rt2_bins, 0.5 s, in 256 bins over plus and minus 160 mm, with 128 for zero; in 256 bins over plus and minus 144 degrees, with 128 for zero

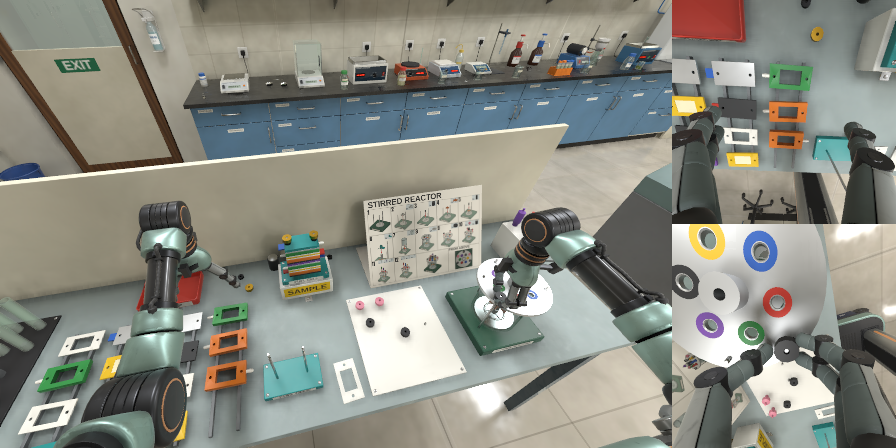R 433 -513 191, 0 1 -100, -97 26 0, 23, tips 0 -20 145, 12 20 146, -12 19 147. L 603 217 202, 0 0 -100, 0 -100 0, 126, tips 0 75 145, 12 -74 147, -12 -74 147. Base. Head -12 42. Camera 136 -20 795, 72 -16 -67, -21 -98 0

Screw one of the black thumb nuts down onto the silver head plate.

0 128 128 128 128 128 123 248 128 136 125 128 123 127 128 123 126 128 128 128 128 128 128 0 128 128 128 128 128 128 128 128 128 128 128 128 128 128
